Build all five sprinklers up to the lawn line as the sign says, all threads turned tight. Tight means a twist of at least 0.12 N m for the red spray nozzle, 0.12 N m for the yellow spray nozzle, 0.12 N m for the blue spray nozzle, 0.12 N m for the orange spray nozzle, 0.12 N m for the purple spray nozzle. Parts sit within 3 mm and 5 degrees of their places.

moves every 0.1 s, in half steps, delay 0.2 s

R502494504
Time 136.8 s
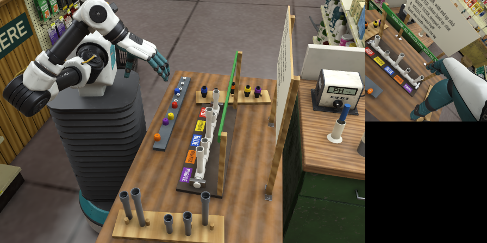C541 R468625453500600500600500499096t515488623i521606624m504606625r487607622l472604602e384627435

hold
Ri501500500r500489501l500498501
Ri502500500m501500500r500458494l502476507
Ri502500500m502500500r502437467l506446496
Rm502500500r503451448l507440468
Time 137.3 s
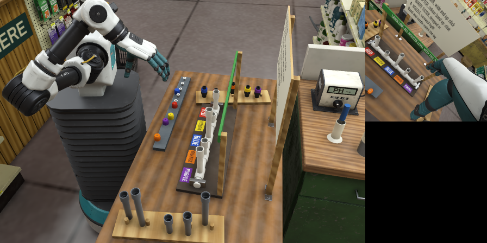C541 R468625453500600500600500499096t515488623i522605624m504606625r487588622l472597606e384627435

Rl505463455
Rl501490466
hold
Rr500500498l500502495
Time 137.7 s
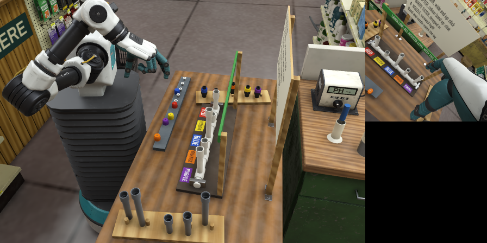C541 R468625453500600500600500499096t515488623i523606624m506606625r490539571l478538564e384627435

Rr500501496l501501497 B498499499
Rr500501496 B491495495
Rr500500498l500500499 B482490491
Rr500500499 B474486487
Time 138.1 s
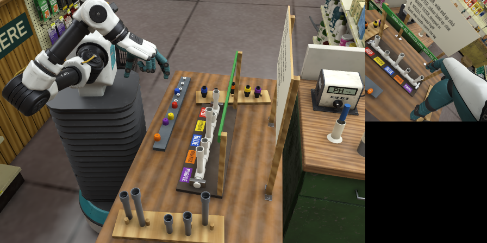C541 R467625452500600500600500498096t515488623i523606624m506606625r490540567l479539560e382627435

B467482483
B462480480
B459479479
B459479479
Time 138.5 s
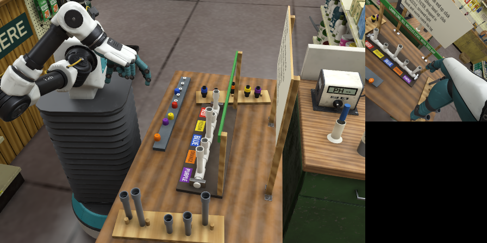C541 R449625442500600500600500494096t515488623i523606624m506606625r490540566l479539560e364628428

B462480480
B468483483
B474486486
B482490491
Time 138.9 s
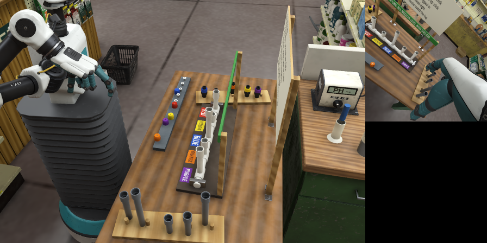C541 R423625430500600500599500487096t515488623i523606624m506606625r490540566l479539560e341627423

B490495495
hold
hold
hold
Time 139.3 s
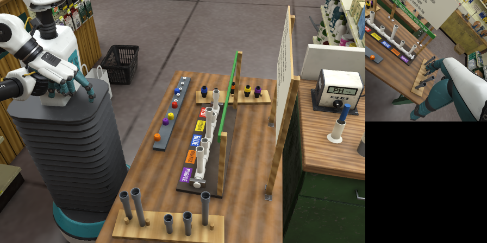C541 R418625428500600500599500486096t515488623i523606624m506606625r490540566l479539560e333626422

hold
hold
hold
hold
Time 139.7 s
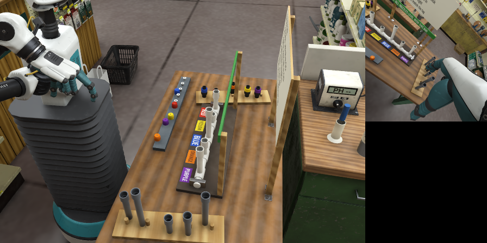C541 R419625428500600500599500486096t515488623i523606624m506606625r490540566l479539560e334627421

hold
R514502494500496502500t500502501i500497501m500498500
R526510480500492502500t500512501i500485501m500488500
R543524459500486504500t500511501m500488500
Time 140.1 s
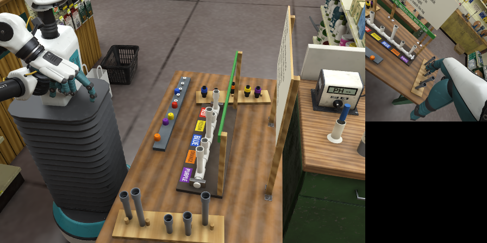C541 R420625428500600500599500487096t515488623i523605625m506606625r490540566l479539560e334627421

R555536445498482504500t500513501i501489500m500488500
R561548435498480504500t500512500i501490500m500488500
R561554435498480502500t500512500i500489500m500488500e584578467
R559558433500480500500t500511500i500490500m500488500e584582475
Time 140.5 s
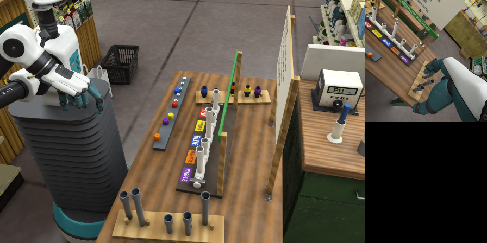C541 R429633417497600500600503499069t515504625i524587626m506590625r490540566l479539560e346636415

R557560435500480498500t500505500i500499500m500497500e586580485
R557562437498480498500t501519497i499492499m500491498r500500498l500500498e586578493
R557564439498482498500t500502500i500498500m500497500r499500500l501500500
R557564441498484498500t500508499i500493499m500493499r500500499l500500499
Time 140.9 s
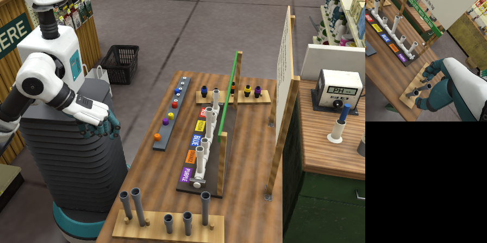C541 R441646404498600500599502513046t515518624i524578626m506579625r490540566l479539559e363652412

R557566441500486498500t499494501i500502500m500502501r500500501l500500501
R555560445500486498500
R551552451500488498500
R542548465498492498500
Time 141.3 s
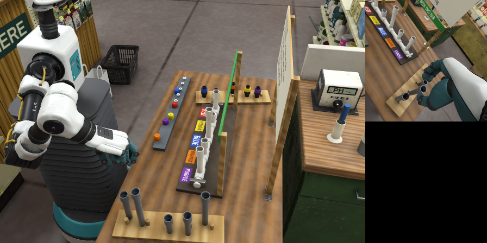C541 R453660391499600501597501523042t515519624i523576625m506577625r490540566l478539560e382665415

R530546476496494498500
R514542486
R506538494
R498522500
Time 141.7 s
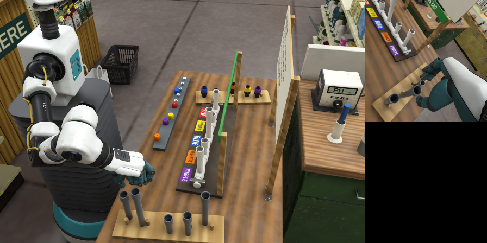C541 R461671386500600500596500529045t515517624i523577625m506578625r490540566l478539560e391669418

hold
hold
hold
hold
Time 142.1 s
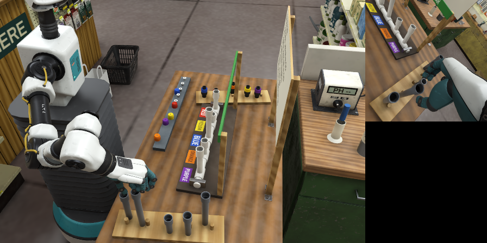C541 R461674385500600500596500528045t515517624i523577625m506578625r490540566l478539560e388670418

hold
R496492504
R496492506
hold
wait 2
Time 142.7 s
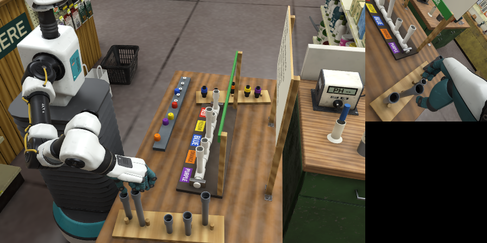C541 R461673386500600500596500528045t515517624i523577625m506578625r490540566l478539560e388670418

R496510502t500506500i500495500m500495500
R494522502
R494526502t500506500i500495500m500495500
R496520502t500505500i500496500m500495500
R498512502t500504500i500496500m500495500
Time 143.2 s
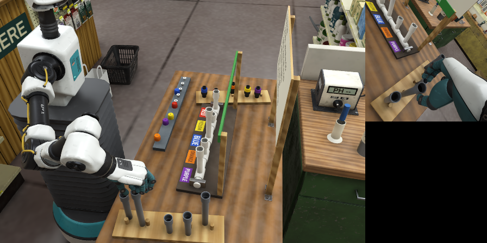C541 R460678385500600500596500528033t515523625i523572625m506572625r490540566l478539560e384671417

R498506504t500504500i500496500m500495500
Rt500505500i500496500m500495500
Rt500505500i500496500m500495500
R498496502t500505500i500496500m500495500
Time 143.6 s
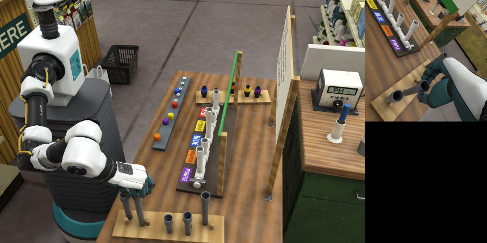C541 R460680386500600500596500528023t515528625i523567625m506566626r490540566l478539560e382671417

Rt500503499i500499500m500499499
Rt501509497i500497499m500497498r500500498l501500498
Rt501514495i499495498m500495497r500500497
Rt501514496i499493498m500493497r500500497l501500497
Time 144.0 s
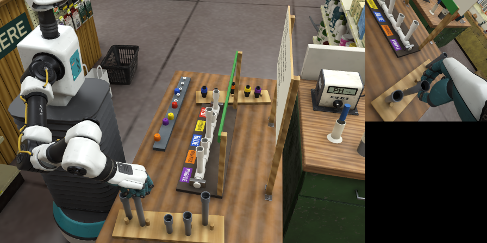C541 R460680385500600500596500528021t515529625i524566626m506565625r490540566l479539559e382671417

Rr500500497
Rr500500497l501500497
R498486502r500500497
R498468502r500500497l500500498
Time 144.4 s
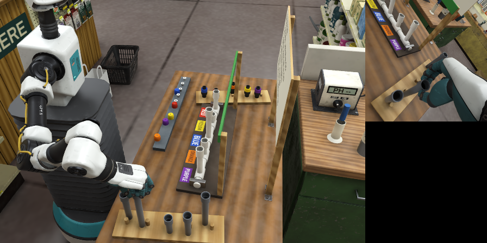C541 R460680385500600500596500528019t515530624i524566625m506564625r490540561l479539555e382671417

R502450506r500500497l500500498
R508436510500500498500
R528430516502500494500r500501498l500501498
R552426523504500488500
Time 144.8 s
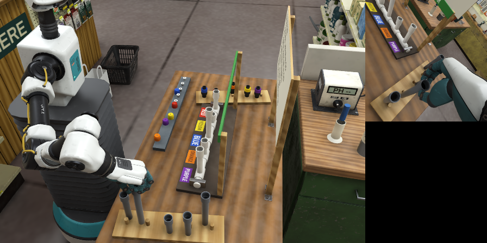C541 R461672386500600500596500528019t515530624i524566625m506564625r490540558l479539553e389670418

R574428533504500484500
R584432537504500482500r499501499l500501499
R587436545504500482500
R581442555504502484500
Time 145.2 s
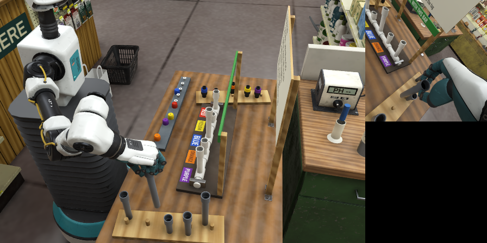C541 R475658391510599503595489528019t515530624i524566625m506564625r490541557l479541552e408663426

R575444569502502486500r500502499
R569448581502502490500
R561452589502500492500
R555458597502500494500
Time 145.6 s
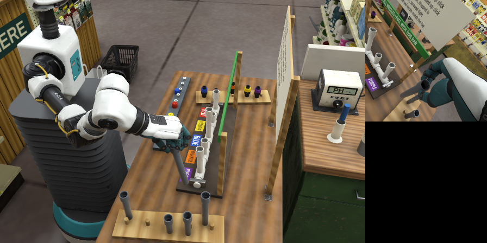C541 R492647404519598506594480527019t515530624i524566625m506564625r490542556l478541551e420658435

R549460601500500496500
R543462605
R539464608
R535468610
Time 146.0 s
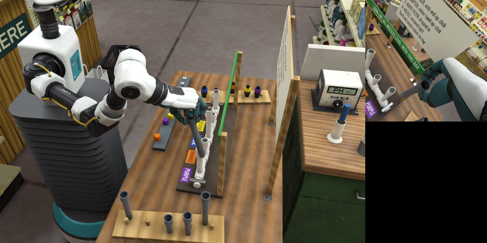C541 R502640424522597506594477527019t515530624i524566625m506564625r490543556l478541551e430658446

R535468614
R533472614500500502500
R533476614500500504500
R531480614498500504500
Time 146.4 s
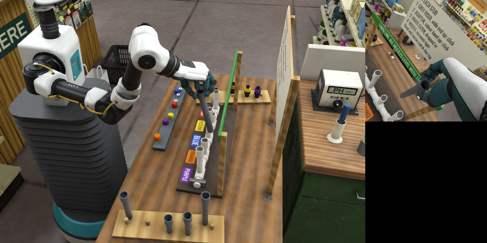C541 R510634447522597506594478527019t515530624i524566625m506564625r490543556l478541551e439656461

R531484616498500504500
R531492616498498506500
R531504612498498510500
R529520608496500514500
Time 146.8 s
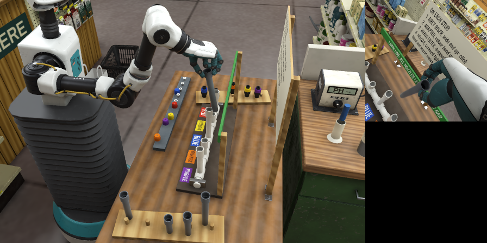C541 R517632472517598505594482528019t515530624i524566625m506564625r490543556l478541551e445653479

R525544602494500516500
R521564590494498516500
R517582572496498516500
R511592554496500514500
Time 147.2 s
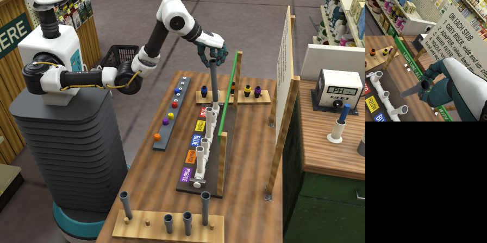C541 R521640490507600502596492528019t515530624i524566625m506564625r490543556l478541551e446653495

R506586536496500510500
R502566520
R498538508
R496514504i499492498l500501500
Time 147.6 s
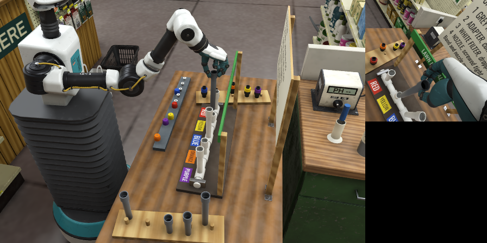C541 R523657497500600500596500529019t515530624i524566625m506564625r490543556l478541551e445663501

hold
hold
hold
R498498502
R498500500504500500500
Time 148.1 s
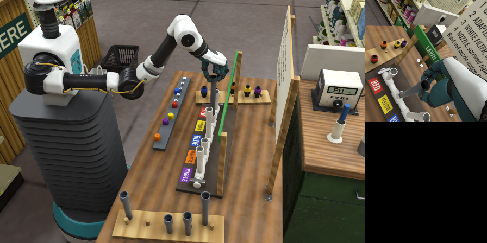C541 R523660498500600500596500529019t515530624i524565625m506564625r490543556l478542551e445665502

R498504498506500498500
R498506498506500498500
R496508500
R498508502
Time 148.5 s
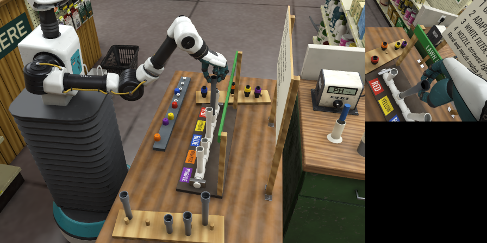C541 R523661497501600503596498529019t515530624i524565625m506564625r490543556l478542551e445667501

R498510504
R498508504
R498508504
R498508502
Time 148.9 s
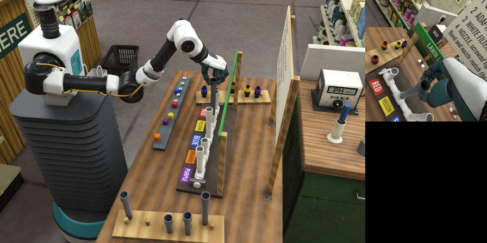C541 R523664497501600503596498529019t515530624i524565625m506564625r490543556l478542551e444669501

R498510502
R498510502m500495499
R498508502
R498496502
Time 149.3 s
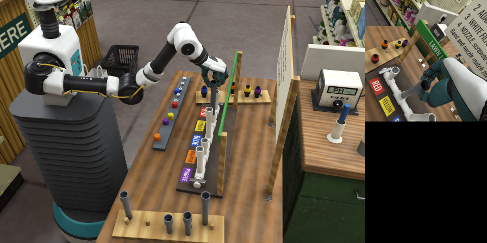C541 R523666497501600503596498529019t515530624i524565625m506564625r490543556l478542551e444671501

R498496502
hold
hold
hold
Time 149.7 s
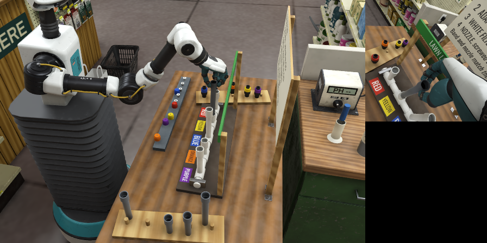C541 R523666497501600503596498529019t515530624i524565625m506564625r490543556l478542551e444671501

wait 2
Rt503520493i498488496m500491496
R498502502t503526490i498485495m499488495
R498506502
R498510502t503526490i498485495
R498516502
R498520502
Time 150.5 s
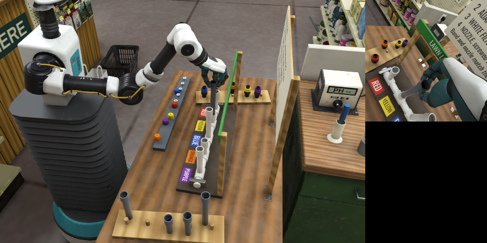C541 R523666497501600503596498529018t515531624i524565625m505563625r490543556l478542551e444671501

hold
R500520502
hold
Rt504526490i498487496m500488495
hold
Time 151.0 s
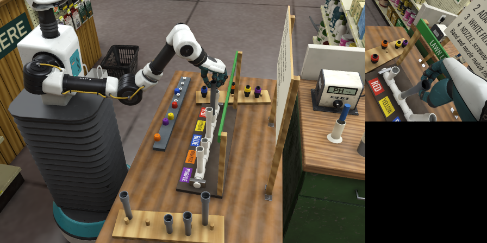C541 R523666497502600504596497529017t514531624i524565625m505563625r490543556l478542551e444672501

R498520502t504530487i498485495m500486494
R498524502t504531487i498484495m500485494
hold
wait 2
R500532502t505533485i497483494m500484493
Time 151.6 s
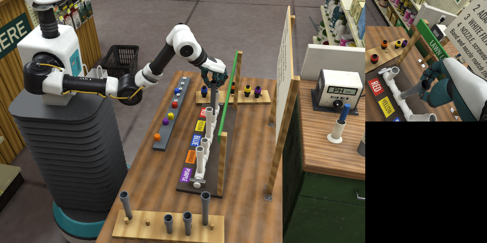C541 R523666497503600504596496529017t515532624i525565625m506563625r490543556l478542551e444672501

R500538502t505535483i496482493m499483492
hold
Ri497482494
hold
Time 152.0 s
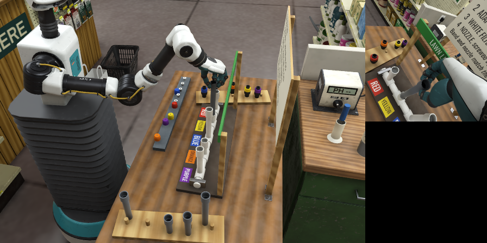C541 R523667497503600504596496528017t514532623i524565625m505563624r490543556l478542551e443673501

R502534502
hold
R502524502
R502506502
R502498502
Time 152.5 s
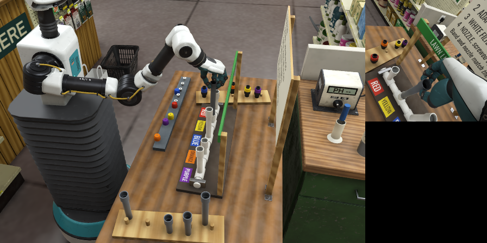C541 R522667497503600503596496529016t513533623i524566625m504563624r490543556l478542551e443673501

R500498504
hold
hold
R496496504t502519494i498490498m501492497
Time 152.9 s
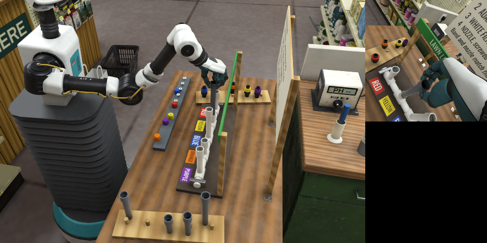C541 R523666497501600503596498529016t514532623i524565625m504562624r490543556l478542551e444671501

R492492502t500499500i500499500m500499500
Rt500498500i500502500m500502500
R494490502t500496499i500504499m499503499
R494474502t501489500i500510500m500509500r500499502l500499501
R496454502t501486501i500513500m501514500r500497503l501498505
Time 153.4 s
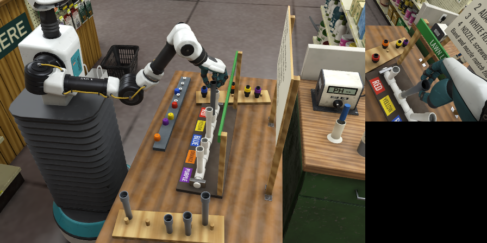C541 R522665497501600503596498529025t514528623i524569625m504567625r490543556l478542551e444671501

R496426496500502500500t501490501i500507500m502510500r500498506l500499503
R496406490i499501500m502504500r500499504l501499505
R492396474500506498500l501499504
R487404458500510496500r500500502
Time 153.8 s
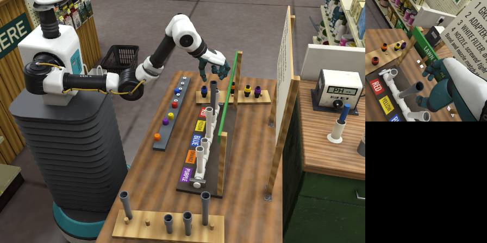C541 R522653496501600504596498528046t515517624i524579625m506578625r490540561l478540555e446661499

R483428438500516496500r500500502l500499502
R479454420500518496500r500500502
R475482404500522494500r500500502l500500501
R473500394500526492500r500500502
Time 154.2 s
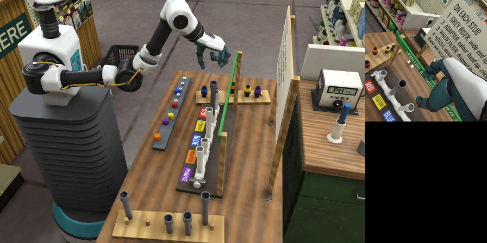C541 R519638484503600503598496519046t515516624i523578625m506578625r490540564l478539559e446650492

R471512388500526494500r500500502
R467516388498526496500
R465514390498524498500
R463514392498524498500
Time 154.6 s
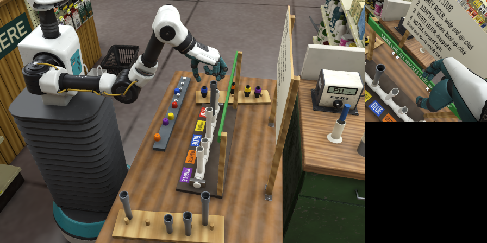C541 R513640458509600502600491499046t515516624i523578625m506578625r490540566l478539559e445656479

R461514392498522498500
R459516393498522500500
R463518392500522500500
R467522394498524500500
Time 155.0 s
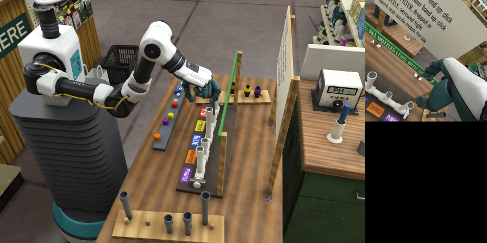C541 R507643438509600500598491485046t515516624i523578625m506578625r490540566l478539559e440661465

R473532394498524502500
R481542396498524502500
R495552400500524500500
R505562406498524500500
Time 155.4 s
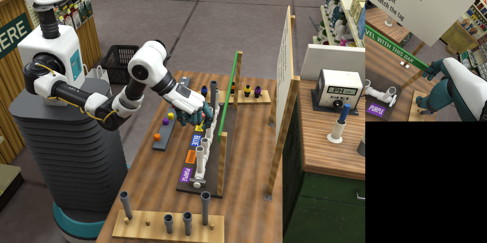C541 R502650416509600498595491469046t515516624i523578625m506578625r490540566l478539559e434664454

R513568412498522500500
R519572418498522500500
R521574426498520500500
R521574434498518500500
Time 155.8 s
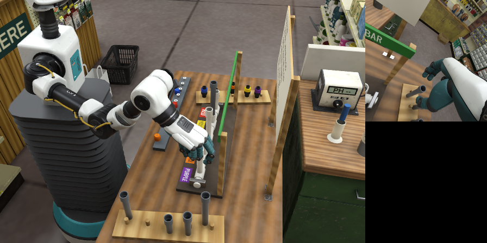C541 R505664397508600497589492454046t515516624i523578625m506578625r490540566l478539559e431666448

R515560452498514500500
R510544472
R504522490498504498500
hold
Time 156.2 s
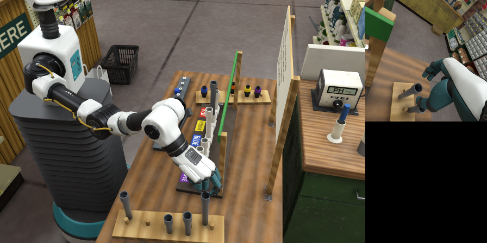C541 R508677385507600496584492446046t515516624i523578625m506578625r490540566l478539559e430665447

hold
hold
hold
R502512504t500505500i500495500m500496500
R504526506
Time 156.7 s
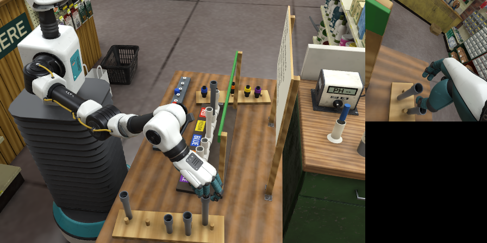C541 R509679385507600495583491445046t515516624i523578625m506578625r490540566l478539559e430666447

R502532506i500495500m500496500
R498522504t500504500i500495500m500496500
R496514502i500495500m500496500
R496504502t500503500i500495500m500496500
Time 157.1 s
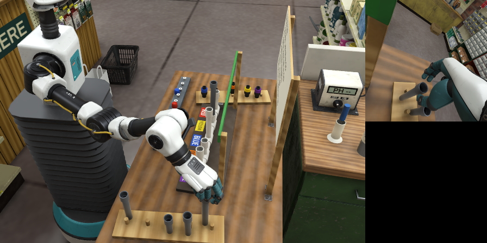C541 R510685385507600495583492445035t515521624i523571625m506573625r490540566l478539559e429669448

R498500504t500504500i500495500m500496500
R498498504t500504500i500495500m500496500
Rt500504500i500495500m500496500
Rt500504500i500495500m500496500
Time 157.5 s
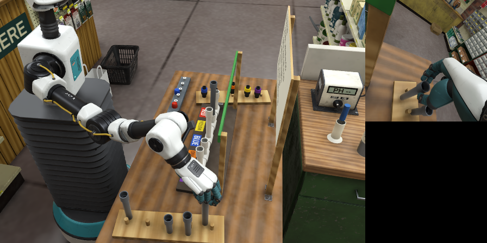C541 R510686385507600495583491445024t515526624i523564626m506567625r490540566l478539559e429670448

Rt500499500i500499500m500496500
Rm500496501
Rm500496500
Rt500503500i500498500m500500499
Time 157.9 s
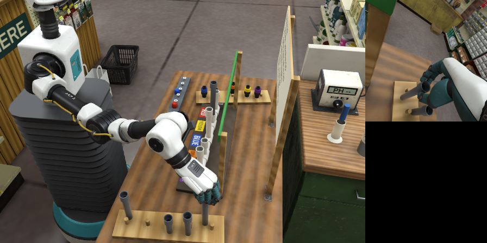C541 R510686385507600495583491445022t515525625i524563626m506563625r490540566l478539559e429670448

Rt501509499i500496499m500499499r500500499l500500499
R496486504t501509498i500496499r500500497l501500497
R496468504t501509498i499495498m500497499
R496448506t500509498i499494498m500495498r500500497l501501497
